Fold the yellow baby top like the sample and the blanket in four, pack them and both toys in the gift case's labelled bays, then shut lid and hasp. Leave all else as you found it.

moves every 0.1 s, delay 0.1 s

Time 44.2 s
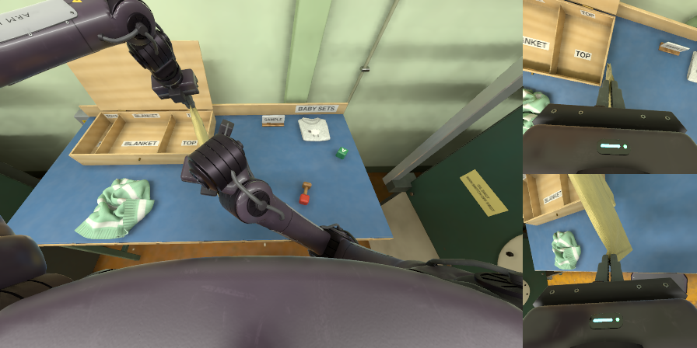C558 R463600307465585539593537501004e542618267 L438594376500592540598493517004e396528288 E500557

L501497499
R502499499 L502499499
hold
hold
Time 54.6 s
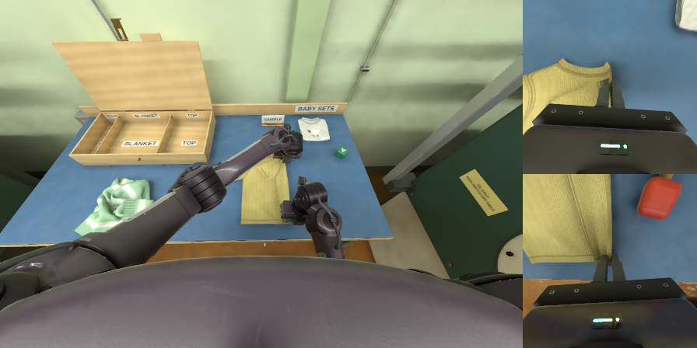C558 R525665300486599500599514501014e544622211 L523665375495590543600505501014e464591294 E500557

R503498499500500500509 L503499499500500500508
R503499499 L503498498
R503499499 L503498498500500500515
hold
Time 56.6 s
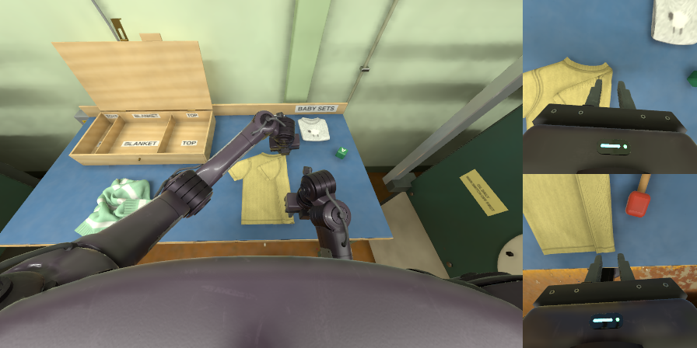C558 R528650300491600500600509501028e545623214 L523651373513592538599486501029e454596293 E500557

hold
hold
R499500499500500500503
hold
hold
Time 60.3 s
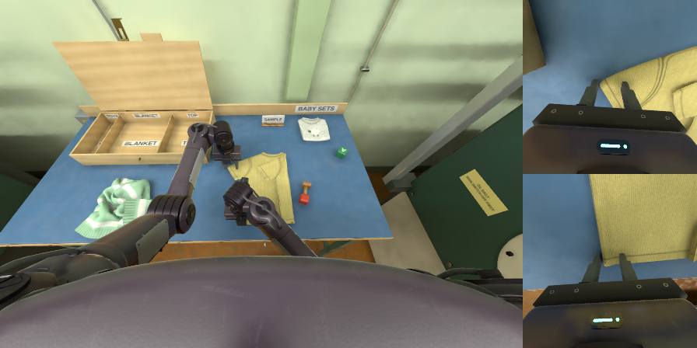C558 R483667300500600500600500501034e547626238 L463668362501600501600499501042e443607285 E500557

L501503498
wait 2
R501502500501500501497 L500503497499500501495
hold
R501502499500500500500 L501502498
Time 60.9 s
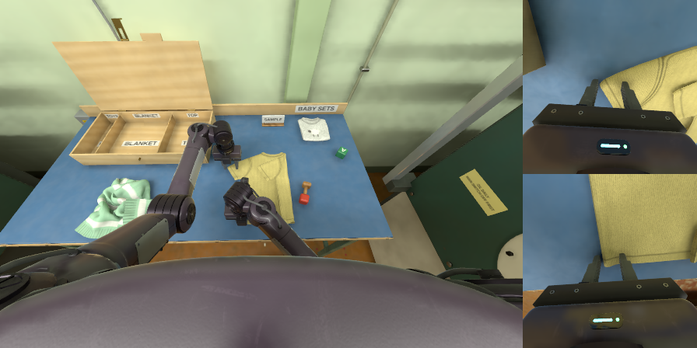C558 R483667300500600501600500501034e547626238 L463667362501600500600499501042e443607285 E500557

hold
L500503498
R501501499
hold
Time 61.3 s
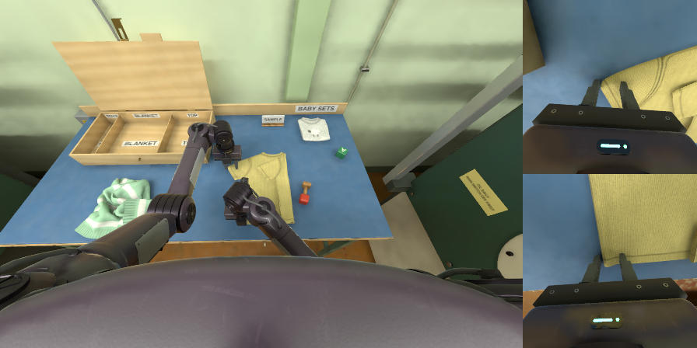C558 R483667300500600500600500501031e547626239 L464667362501600500600499501037e443606285 E500557

hold
R500502499 L500502497
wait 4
L499503498
hold
hold
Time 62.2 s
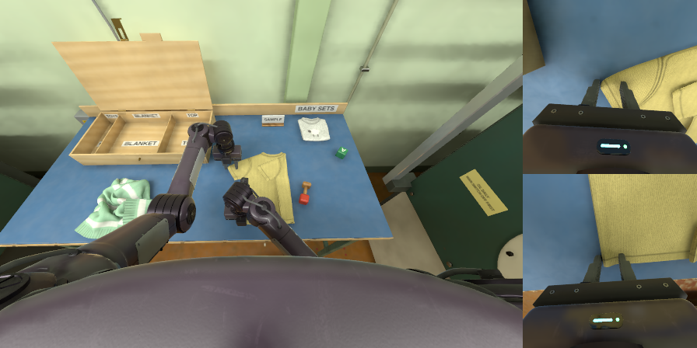C558 R482667300500600500600500501031e547626239 L464667362501600500600499501037e443606285 E500557

hold
hold
L500502497
hold
hold
L499503497
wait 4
L500504498
R500503499
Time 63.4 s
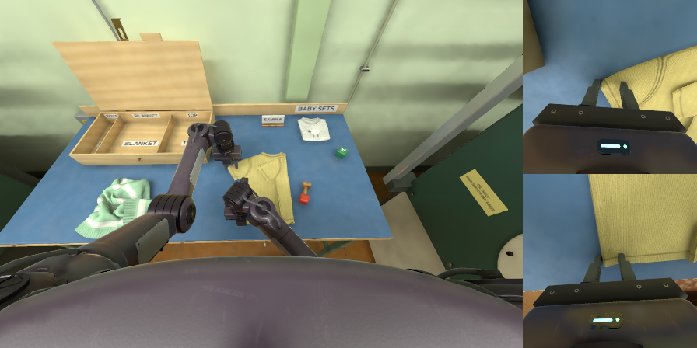C558 R482667300500600500600500501031e547626239 L464667362501600500600499501037e443606285 E500557

L499503497
R501502499
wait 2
L500502497
L500502497500500501500
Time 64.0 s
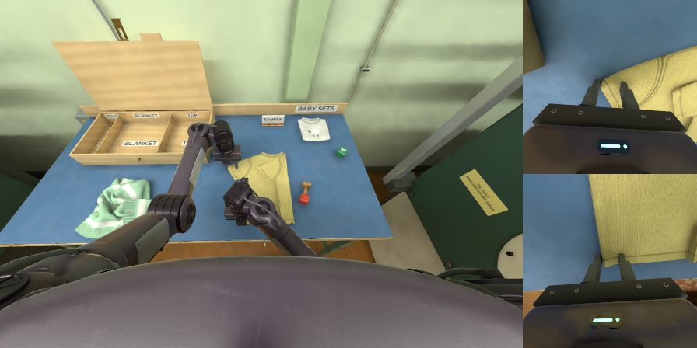C558 R483667300500600500600500501031e547626238 L464667362501600500600499501037e443607285 E500557

R500503499
hold
R501502499 L499503498
hold
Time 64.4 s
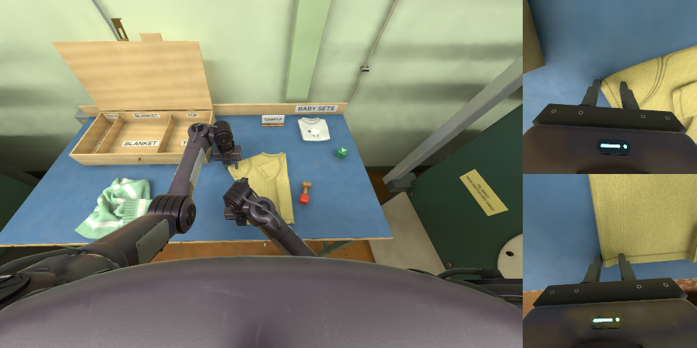C558 R483667300501600500600499501031e547626238 L464667362500600500600500501037e443607285 E500557

hold
R500503499 L500503498500500500497
L500502497500500501490
L499502497499500501490
R501502499 L500503498499500501490
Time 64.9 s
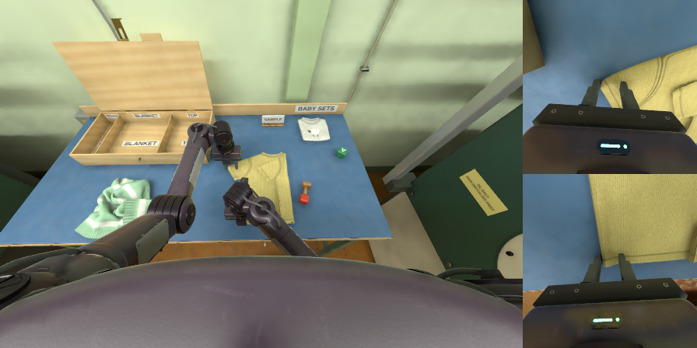C558 R482667300501600500600499501032e547626239 L464667362500600501600500501037e443607285 E500557

L499503498500500501506
hold
hold
R500502499500500500496 L500502498
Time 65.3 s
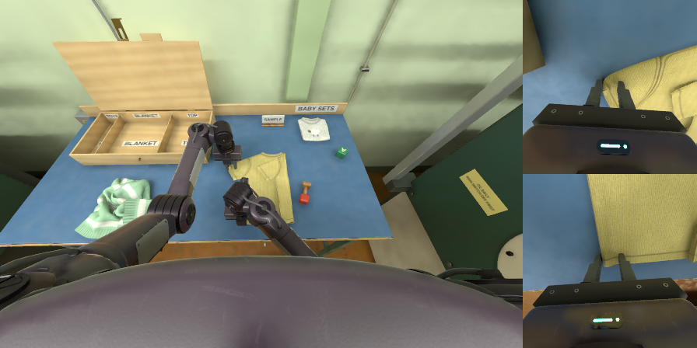C558 R483667300500600500600500501031e547626239 L463667362500600501600500501037e443607285 E500557

R501502499 L502502497499500500495
R502503499500500501491 L502503497499500500490
R503502499 L503503498
R503502499500500500492 L503502498500500501490
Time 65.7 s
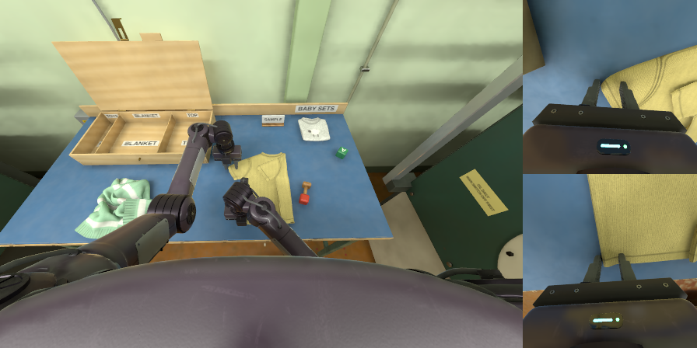C558 R483667300500600500600500501023e547626238 L464667362501600500600499501036e443606285 E500557

R503503499 L503502498500500501490
R503502499500500500495 L502503497500500501490
R504502499 L503503497
R503503499500500500497 L503502497500500500494
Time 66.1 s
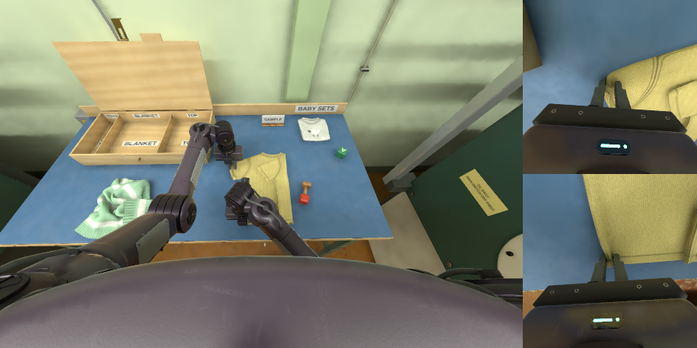C558 R484667300500600501600500501013e548626238 L465667362500600501600500501016e444607285 E500557

R503503499 L503502497
R504503499500500500497 L503502498
L503503498499500500497
R504502499 L504503498499500500495
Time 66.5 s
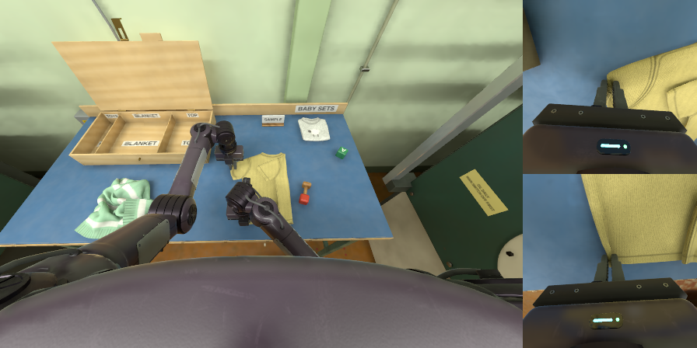C558 R485667300500600501600500501006e548626237 L466667362500600501600500501006e444606285 E500557

R504503499 L503503498
R504503500 L504503497
R505503499 L504503497
R505503499 L504503498
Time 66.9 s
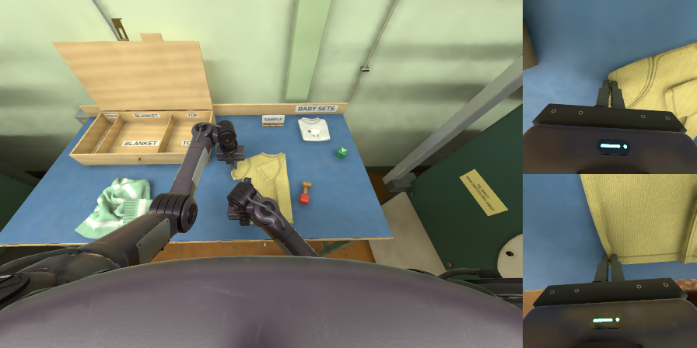C558 R485667300500600501600500501006e549626237 L467667362500600500600500501004e445606286 E500557

L504503498
R503503499499500500500
L502502497
hold
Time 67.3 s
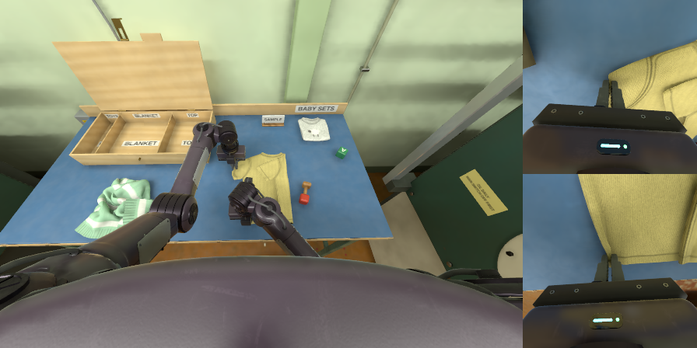C558 R486667300500600500600500501006e548626236 L468667362500600500600500501004e445606286 E500557

hold
hold
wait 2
Re505500503
hold
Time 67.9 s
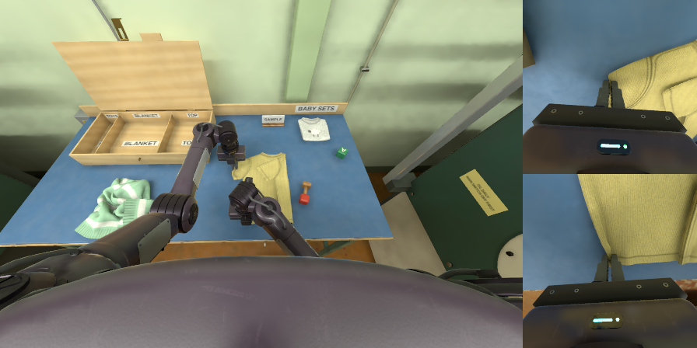C558 R486667300500600500600500501006e549626237 L468667362500600500600500501004e445606285 E500557

R502502499 L502499498500500501500
R502501499500500501500 L502495498501500501500
R502499499 L502491499501500501500e506504496
R502498498500500501500 L503488498501500501500e509504495
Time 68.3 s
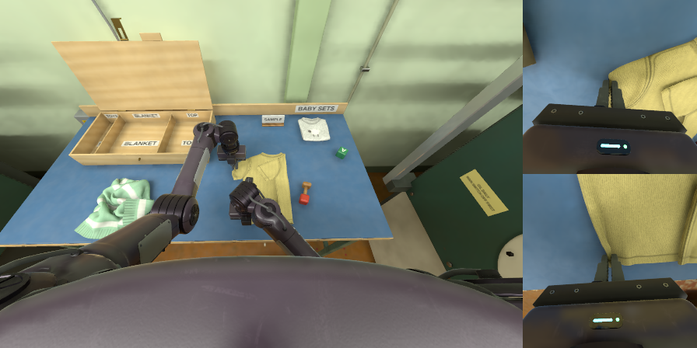C558 R486667300499600500600501501005e550626236 L468666362499600501600501501004e447607284 E500557

R502497498500500502495 L504487498502500502500
R502495499 L505486499
R502495499500500502500 L507486498502501502500e509502496
R503495499500500502500 L509485499502500502500e510503495
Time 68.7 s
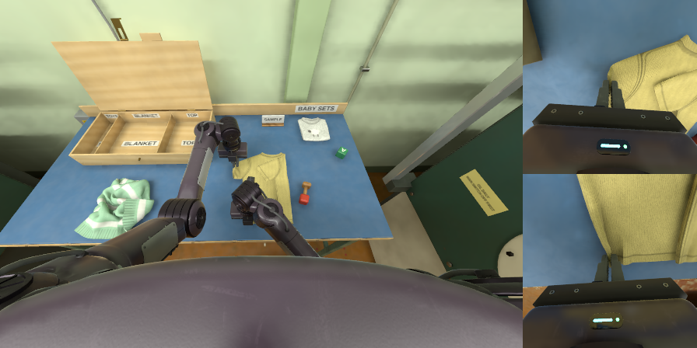C558 R487666300496600500600504501003e549626234 L470660361497600504600503501004e451609282 E500557

R504495499500500502500 L511485498502500502500e509500498
R505495499501500502500 L514485499502500502500
R505495499501500502500 L516486499503500502500
R506495500500500502500 L518487499503500502500
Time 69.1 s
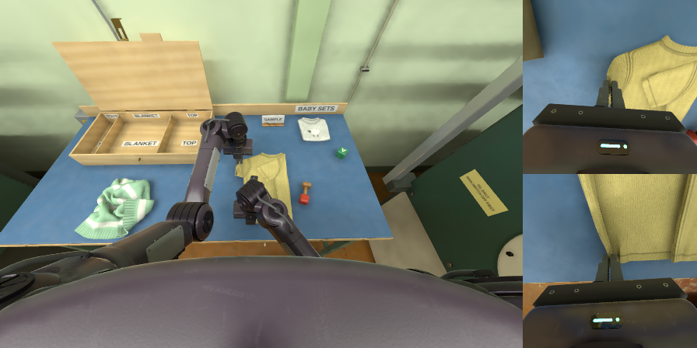C558 R489663300493600501600507501003e549626231 L476654361494600507600506501004e456609280 E500557

R506496499499500503500 L520488499502501502500
R506496499500500503500 L521489499502501503500
R507496499 L522492499503500503500
R508497499500500502500 L524494499503500502500
